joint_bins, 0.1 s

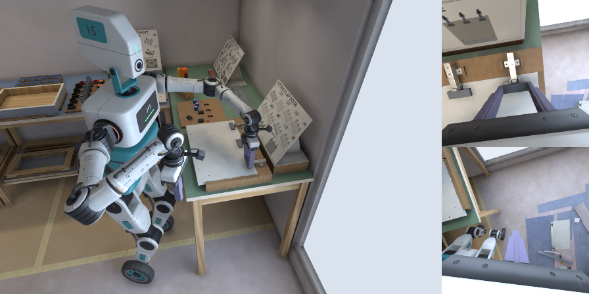R joints 97 68 -68 111 104 -115 47, 378 -340 279, 0 0 -100, 0 -100 0, 0. L joints 86 17 -93 61 -91 85 67, 580 122 70, 0 0 -100, 39 -92 0, 67. Torso joints 375. Base. Camera 636 -933 1028, -14 76 -64, 98 19 1

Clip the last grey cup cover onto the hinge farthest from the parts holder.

128 128 128 128 128 128 128 0 127 128 128 127 127 127 128 114 128 128 128 128
